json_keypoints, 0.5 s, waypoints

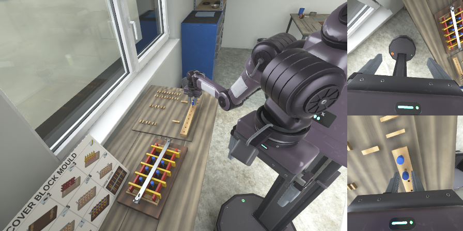R -12 -723 84, 0 0 -100, -49 87 0, 29. L 376 -24 520, 0 0 -100, 0 -100 0, 110. Base. Camera 602 56 854, -38 -64 -66, -84 55 -5
{"right": {"points": [-12.2, -722.2, 204.3, -0.2, -743.8, 84.3, -24.0, -701.5, 84.2]}, "left": {"points": [375.8, -24.3, 640.1, 375.6, -89.1, 520.0, 375.6, 40.9, 520.2]}, "base": [0.0, 0.0, 0.000]}

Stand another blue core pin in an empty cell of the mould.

{"right": {"points": [-12.0, -722.3, 204.2, -7.3, -731.3, 84.3, -17.1, -713.9, 84.2]}, "left": {"points": [376.3, -23.9, 640.0, 376.2, -88.8, 519.9, 376.2, 41.2, 520.0]}, "base": [0.1, 0.1, 0.000]}
